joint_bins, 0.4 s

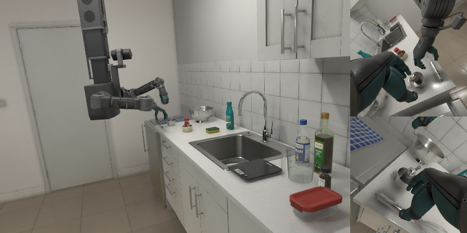R joints 81 -8 -95 94 -136 80 -99, 396 233 78, 0 0 -100, 91 42 0, 53, tips 15 13 124, 21 80 125, 4 81 125, -12 81 122. L joints -4 77 21 116 109 -82 -39, 415 369 208, 1 0 -100, -44 90 0, 47, tips 15 -16 125, 21 -78 126, 3 -78 126, -12 -78 122. Torso joints 384. Base. Camera 708 -1913 569, -8 97 -21, 99 7 -9

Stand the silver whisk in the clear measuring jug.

115 129 128 127 116 128 124 111 128 133 128 128 124 128 128 123 128 128 124 128 127 127 129 128 127 127 128 125 128 128 128 128 128 128 128 128 128 128 128 128 129 128 128 128
